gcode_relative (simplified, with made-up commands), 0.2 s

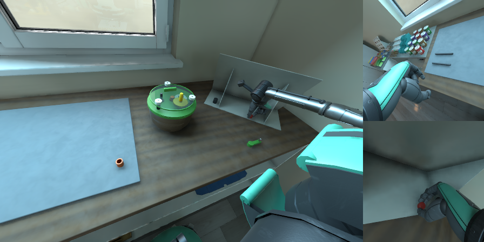R 359 -703 19, 1 -5 -100, 1 -100 5, 14, tips 15 31 124, 24 59 126, 6 61 125, -10 40 64, -21 39 57. L 389 429 212, -1 0 -100, -86 -51 1, 21, tips 15 -22 125, 15 -72 125, 7 -43 74, -10 -40 66, -22 -39 60. Base. Head -35 35. Camera 161 -50 447, 54 -47 -70, -56 -82 12

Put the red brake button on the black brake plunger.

T1 G91 G1 X0.0 Y0.1 Z2.8 A0.0 B0.0 C0.0 S0.0
T1 M100 (thumb) 0.6 1.0 -0.7
T1 M100 (index) 0.0 -2.1 -0.7
T1 M100 (middle) 0.0 -1.4 -0.7
T1 M100 (ring) 0.1 -0.1 -2.5
T1 M100 (little) 0.8 0.6 -1.6
T2 G91 G1 X0.0 Y0.0 Z0.0 A0.0 B0.0 C0.0 S20.4
